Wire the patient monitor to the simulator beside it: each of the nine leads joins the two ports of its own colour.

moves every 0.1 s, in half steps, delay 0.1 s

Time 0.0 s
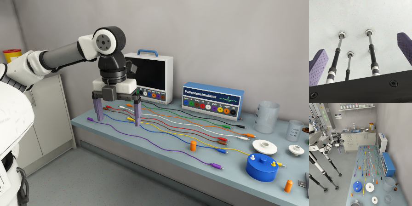C524 R470568380500600500596500473110e387539393

hold
B503501498
B512503494
B523505488
B535508482
B545510477
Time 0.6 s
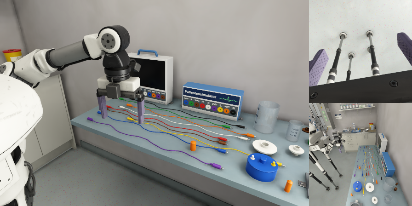C524 R474568385500600500595500470110e390539398

B553512473
B558513470
B561514468
B563514467
B563513467
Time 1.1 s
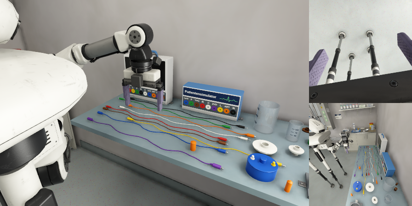C524 R491568410500600500591500459110e411539435

B560512469
B554512472
B546511476
B537508480
B527506486
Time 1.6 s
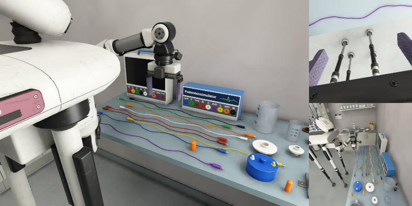C524 R509568428499600500586500450110e431539461

B516504491
hold
hold
hold
hold
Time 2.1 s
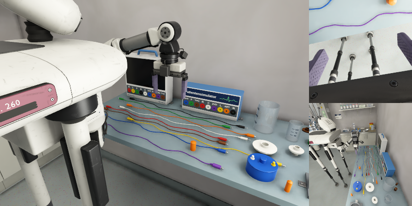C524 R511568430500600500586500448110e434539465

hold
hold
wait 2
R502502497498498499500
R504502490495494497500
R506502483489492495500e491500499
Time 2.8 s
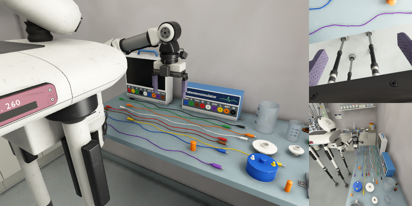C524 R512568430500600499586499449110e434540465

R508504476485490493500e488502500
R509504470481484493500e486504500
R511502464478480491500e484504499
R514500459473478490500e481504500
R515496453468474492500e478506501
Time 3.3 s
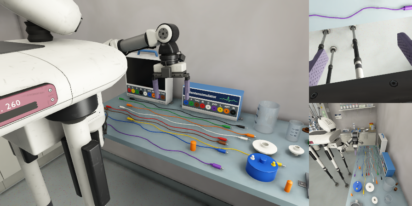C524 R514569422509598483592486463110e430540465

R517490450463470491500e477506500
R519484446460466492500e475506499
R523476444455462493500e473508497
R525466445448458496500e469510497
R527456449443454497500e467510496
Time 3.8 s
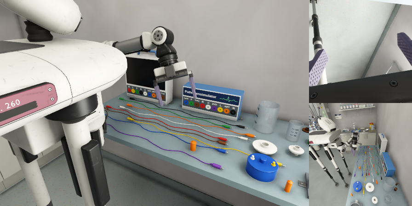C524 R520565407526585453596472503110e423541464

R530448452438452501500e464510497
R533438462431450504500e463512496
R536430476428446507500e461512495
R537422490422444508500e458514492
R538418507417446512500e458514492
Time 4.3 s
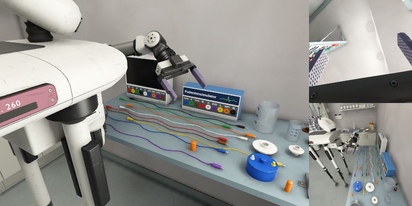C524 R529548397553548430581496559110e413544462

R537418528412446513500e460514489
R536420548408444516500
R531426571403444515500
R526436591400446513500
R517452612398446512500
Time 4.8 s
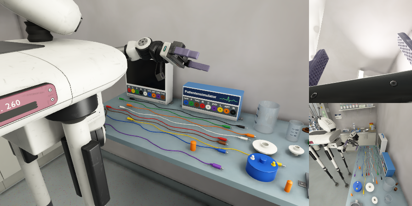C524 R538527409585501447540565565110e402547458

R508470627397446511500
R494488638396446508500
R480510645395446505500e458510476
R463532647395444503500
R446552643400442499500
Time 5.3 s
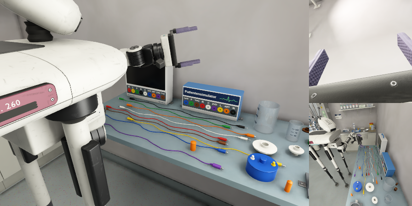C524 R537523446598484506517598490110e390550452

R431572636402440495500e462510474
R416588631403436494500e467502470
R403598628403430489500e474498474
R392606631402424484500e484494481
R387608625404420480500e492488486
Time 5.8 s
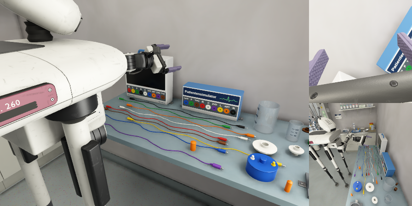C524 R515546482575513565551553432110e382552446

R383604608411418477500e499484490
R383596590420416476500e505482496
R384588569431416478500e508482498
R388580548442416480500e510482499
R391570531450418483500e510484499
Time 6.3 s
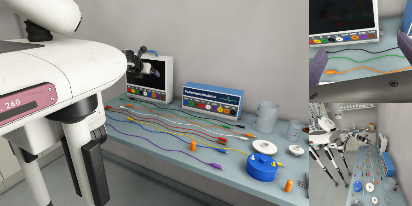C524 R483573507524560576597492475110e382549444

R398560516456422487500e509486501
R406550503461426490500e509486501
R414540494466430493500e507486500
R423532487472436496500e507488500
R433524482477444500500
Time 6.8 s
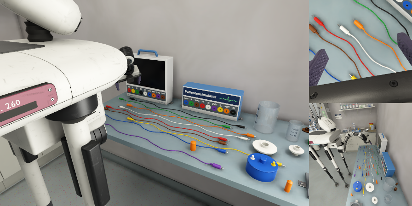C524 R457588509486585551587486548110e383546444

R443516481481450500500
R451512481485456502500
R459508482488464504500
R469506485491470504500
R477504488492478502500
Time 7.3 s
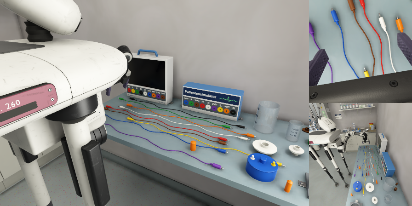C524 R444591504469591529561496579110e384545444

R485502490494486501500
R492500495497492501500
hold
hold
R500500500500500500500
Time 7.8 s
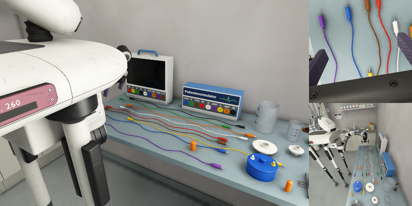C524 R440592502465591521550500586110e384544444

hold
R502502504500500500460
R511514516500500500460
R521528530500500500460
R533542549500500500460e536516541
R542550561500500500460e548520551
R546556566502500501460e553528554
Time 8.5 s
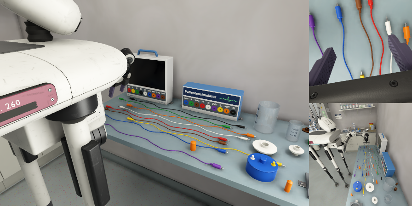C524 R445599510465591520550500587069e391548452

R546556566502500501462e553534552
R544552562e551536546
R541548556e548534540
R532540546e541522528
R524530536
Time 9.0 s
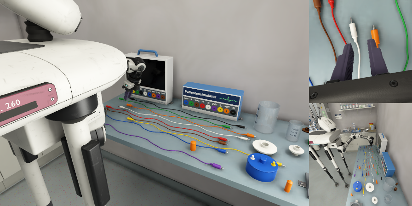C524 R457613527464591520550501587024e405557464

R513516520
hold
hold
hold
R496510502
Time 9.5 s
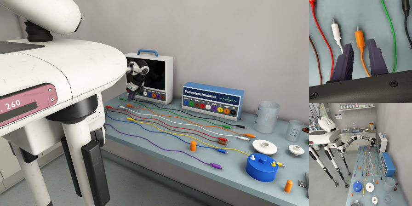C524 R459616530464591520550500587024e408558466

R488520504500502500500
R485526505
R488524504500502500500
R493522503
R496522502
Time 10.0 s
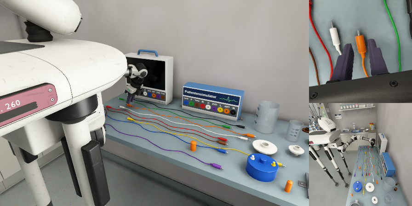C524 R457622531465591521551500586024e405561466

R497522501
R500520500
R500512500
hold
hold
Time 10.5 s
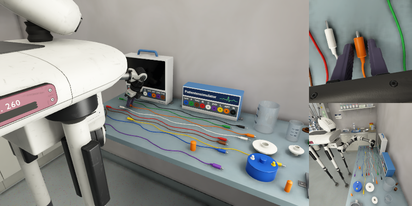C524 R456626531465591521551500586024e405564466

R500500500500500500476
hold
hold
hold
hold
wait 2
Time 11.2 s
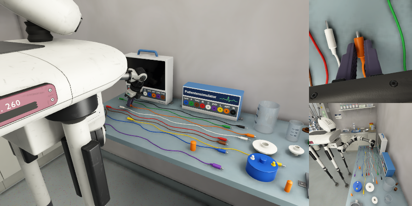C524 R456626531464591521551500586013e405564466

hold
R502474501500508500500
R504450500500518500500e493468489
R512448500500526500500
R520460503500532500500
R523472505500534500500
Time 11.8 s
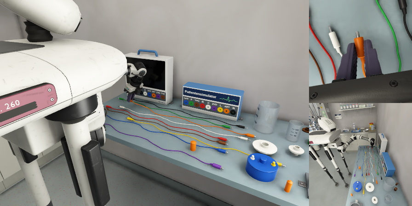C524 R459616532469591527566500575013e404558464

R524478503498534499500
R528480501498534499500e496490495
R528480501500536500500e496490495
R527482503500536500500e494492494
R527486503500534500500
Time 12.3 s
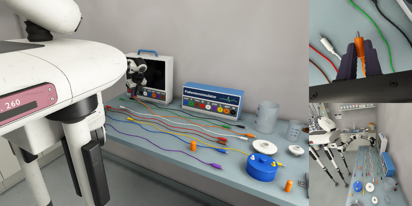C524 R466611532480591536587500549013e402556463

R525490501500534500500
R527496503500534500500
R526500500500534500500
R528502501500536500500
R526500500500536500500e494506499
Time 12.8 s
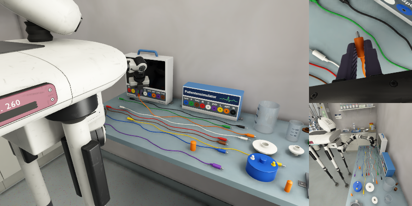C524 R472610533491591540598500521013e401557462

R528502501500534500500e496506500
R528506501500534500500e497508501
R529510499498536499500
R527514498498536499500
R526516500501534498500
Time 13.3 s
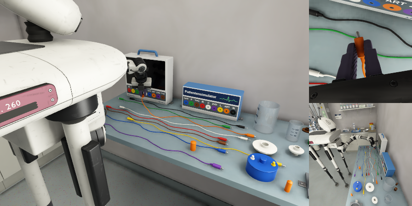C524 R481611533506591540599500484013e400562463

R526516500500534500500
R526514500500534500500
R527514503500534500500e504512505
R527512505500530500500e507514507
R523506512500522500500e513516510
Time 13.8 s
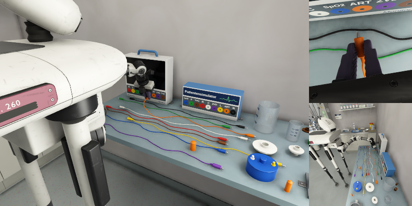C524 R488615533519591537589500454013e401567465

R519504519500516500500e517510511
R512502515
hold
hold
hold
hold
